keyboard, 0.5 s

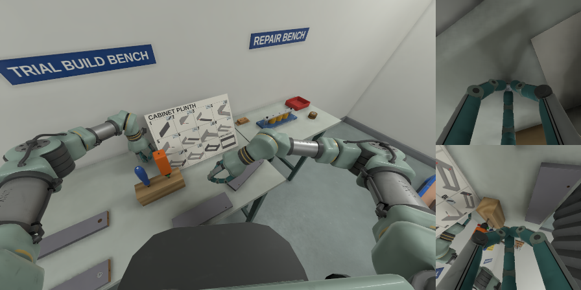R -20 481 303, -71 71 -5, 3 -4 -100, 0, tips 0 -6 146, 7 6 147, -6 6 147. L -373 591 484, 0 100 0, 86 0 51, 10, tips 0 13 146, 11 -7 146, -11 -7 146. Base. Camera 621, 0 71 70, 100 0 0

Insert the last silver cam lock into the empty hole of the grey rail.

L> a14 r27 s8 e5 j8 x10
